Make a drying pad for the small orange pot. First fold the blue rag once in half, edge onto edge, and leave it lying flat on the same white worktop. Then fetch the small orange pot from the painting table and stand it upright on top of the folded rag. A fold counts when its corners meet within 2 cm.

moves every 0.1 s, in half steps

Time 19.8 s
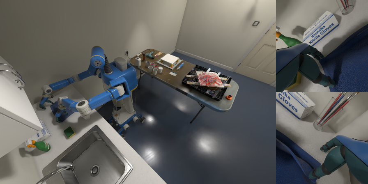C549 R235746409500600500426500433085t516494624i521592628m504595626e303714491 L297746373500600500552500585084t515504625i521405626m504405626e385678360

Rt500494498i500510497m500504499 Lt500502500m500496499
Rt499505501
Rt499509503 L502496500
R504494500 L502494500
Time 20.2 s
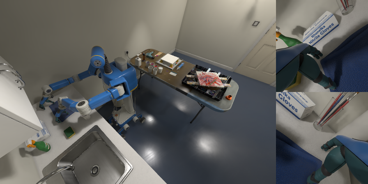C549 R235746409500600500426500433093t515490623i521597627m504599625e303714491 L297746373500600500552500585090t515506624i521401625m504401625e385678360

R504492500t500504501
R504480500 L504482500
R502462500 L504464500
R504442502 L504442500
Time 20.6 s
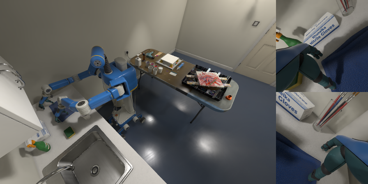C549 R236743409500600499426500433089t515495624i521597627m504599625e302712491 L297743373500600500552500585090t515506625i521401625m504401625e385676359

R508428502 L506428500
R520418504500502500500 L520418498500502500500
R540414508500506500500 L540414494500504500500e532448472
R564416516500510500500 L564418490500508500500
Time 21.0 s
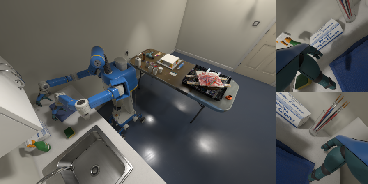C549 R237731409500600500425500433089t515495624i521597627m504599625e300708492 L298731372500600500553500585090t515506625i521401625m504401625e389669356

R588420523500514500500 L584422487500510500500
R604430525500516500500 L600430485500512500500
R612436527500516500500 L608436483500512500500
R614448529502516498500 L610448483500512498500
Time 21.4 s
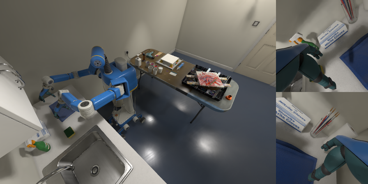C549 R256716414499600499419499442089t515494624i521598627m504599625e300706499 L317716370499600500559501580090t515506625i521401625m504401625e404660345

R616454529502518498500 L612456483500512498500e596470453
R618464531502518498500e498482522 L614464483502512498500e604472457
R620470531500518500500e494458532 L618470483500514500500e612478463
R622476531500518498500e490436536 L620476483500514498500e616486467
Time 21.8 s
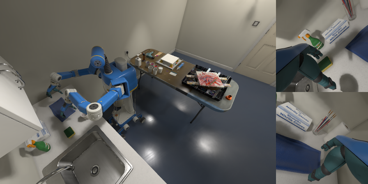C549 R278709420499600499413499451089t515494624i521598627m504599625e300703504 L338709366499600500566501575090t515506625i521401625m504401625e424654336

R626482531500520498500e490424530 L620482483500514498500e620492475
R622484531502518498500e492420518 L614486483502512498500e622494483
R614488529502518498500e492418508 L608488483502512500500e624496493
R596490525502514498500e494426500 L592490485500510498500
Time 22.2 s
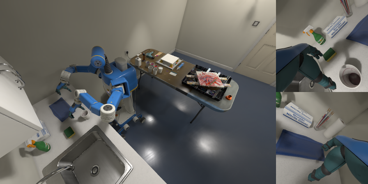C549 R301706426499600500407499462089t515494624i521598627m504599625e298688509 L360706363499600500572500569090t515506625i521401625m504401625e448653333

R572492518500512498500 L570492490500508498500
R544494512e498462494 L542496496e540500506
Re500476498 L518496498500502500500e524500504
hold
